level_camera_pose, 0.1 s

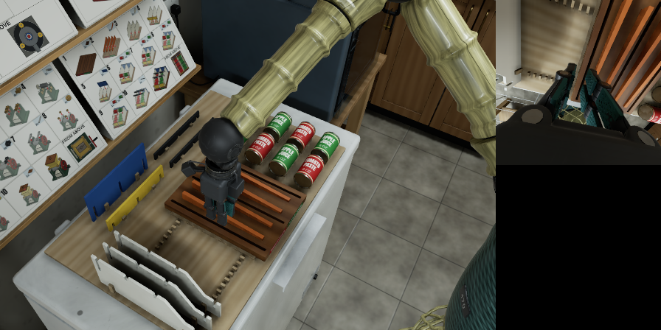R -28 891 642, -1 100 0, 52 1 86, 19. Camera 1884, 3 75 66, 100 -4 0
R493723410499600500552501586019

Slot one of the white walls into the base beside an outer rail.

R488720398
